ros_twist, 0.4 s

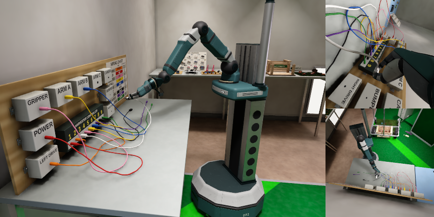R 753 121 162, 80 -42 -43, 46 89 0, 3, tips 16 33 124, 16 59 125, 7 45 63. Base. Camera 871 1351 491, -23 -92 -31, -97 25 -1

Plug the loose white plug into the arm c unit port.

twist: {linear: {x: 0.113, y: 0.107, z: 0.129}, angular: {x: 0.00, y: -0.01, z: 0.11}}
gripper: {position: 0.000}
thumb: {thumb_x: 0.000, thumb_y: 0.000, thumb_z: 0.000}
index: {index_x: 0.000, index_y: 0.000, index_z: 0.000}
middle: {middle_x: 0.000, middle_y: 0.000, middle_z: 0.000}
cmd_vel: {linear: {x: 0.000, y: 0.000}, angular: {z: 0.000}}
